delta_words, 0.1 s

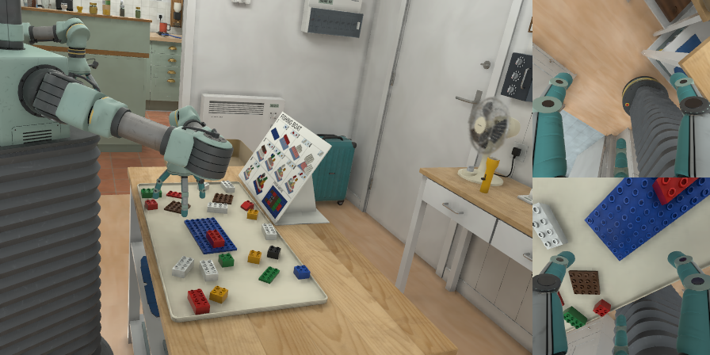R -184 571 1258, 0 100 2, -69 1 -72, 142, tips 0 -79 147, 69 39 146, -69 40 147. L -667 418 1756, 0 100 0, 100 0 7, 142, tips 0 82 147, 71 -41 147, -71 -41 147. Base. Camera 648, 4 35 94, 99 -12 0

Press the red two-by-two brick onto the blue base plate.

R left 15 away 9 ccw 12t500499500i500500500m499500499 L right 0 B500500500
